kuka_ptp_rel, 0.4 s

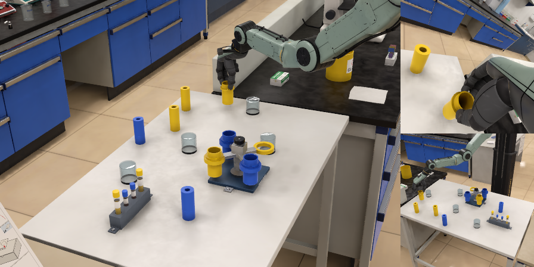R joints 8 44 50 -8 -57 14, 848 -120 941, 0 0 -100, 94 -34 0, 35, tips 20 29 148, 31 83 149, 8 83 149, -13 49 73. Torso joints 741. Base. Camera -586 1250 1755, 68 -58 -46, -66 -75 -3

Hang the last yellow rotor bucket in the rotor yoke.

PTP_REL {A1 -2.00, A2 -8.82, A3 20.89, A4 -0.44, A5 -12.24, A6 0.20}
GRIP(20.1)
SET_middle({middle_x 0.1, middle_y 0.3, middle_z 0.9})
SET_ring({ring_x 0.0, ring_y 1.3, ring_z -3.4})
